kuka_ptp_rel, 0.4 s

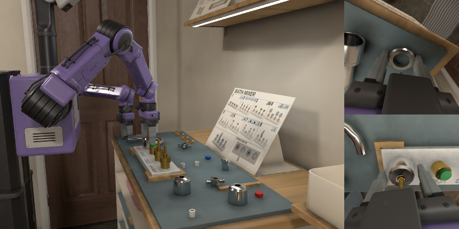R joints 138 -14 48 93 -12 -60 66, 403 93 72, 0 1 -100, 25 -97 -1, 63. L joints 100 100 72 137 -65 -104 -90, 332 355 25, 0 0 -100, -33 94 0, 53. Torso joints 720. Base. Camera 226 -1140 395, 22 96 -17, 98 -22 -1

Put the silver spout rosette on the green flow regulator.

R: PTP_REL {A1 0.85, A2 0.55, A3 0.54, A4 0.00, A5 0.75, A6 -1.17, A7 0.16}
L: PTP_REL {A1 0.68, A2 0.09, A3 1.20, A4 0.36, A5 2.14, A6 -1.90, A7 1.04}
L: GRIP(43.1)
